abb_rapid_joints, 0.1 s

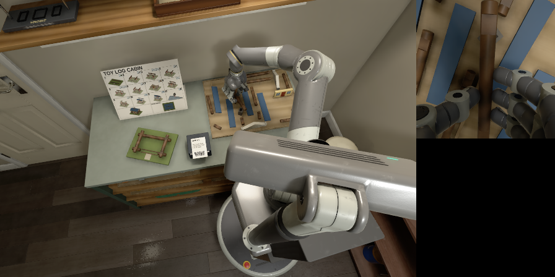R joints 34 56 49 89 -67 69 -92, 671 -24 101, -1 0 -100, -21 98 0, 14, tips 0 -19 175, 30 17 177, 0 17 178, -30 18 178. Torso joints 783. Base. Camera -70 266 1137, 45 -6 -89, -27 -96 -7
MoveAbsJ [34.5,56.2,49.4,88.7,-66.8,68.9,-92.0], vmax, fine, tool0;
g_MoveTo 13.6;
Set_thumb [0.0,-19.4,175.0];
Set_index [30.3,17.4,177.4];
Set_middle [0.0,17.5,177.8];
Set_ring [-30.3,18.0,177.5];
Set_torso [782.8];
Set_base [0.0,0.0,0.0];

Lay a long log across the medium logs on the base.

MoveAbsJ [29.0,56.8,50.3,88.6,-67.5,69.0,-92.3], vmax, fine, tool0;
g_MoveTo 0.2;
Set_thumb [0.0,-11.4,172.0];
Set_index [30.3,13.9,176.1];
Set_middle [0.0,12.6,176.3];
Set_ring [-30.3,14.3,176.5];
